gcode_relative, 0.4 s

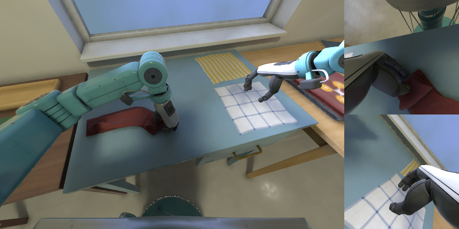R 517 -295 904, 0 0 -100, 91 42 0, 46, tips 15 17 124, 21 77 125, 4 78 125. L 442 42 814, 23 33 -91, 52 75 40, 24, tips 15 -28 125, 21 -66 125, 4 -66 125. Base. Head 0 54. Camera 204 0 1209, 58 0 -81, 0 -100 0

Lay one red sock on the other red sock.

T1 G91 G1 X0.0 Y0.0 Z0.0 A0.0 B0.0 C0.0 S45.9
T2 G91 G1 X0.3 Y1.1 Z-2.4 A0.0 B0.0 C0.0 S14.7
T2 M100 (thumb) -0.2 -7.0 -1.0
T2 M100 (index) 0.0 4.7 -0.9
T2 M100 (middle) 0.0 5.5 -0.2
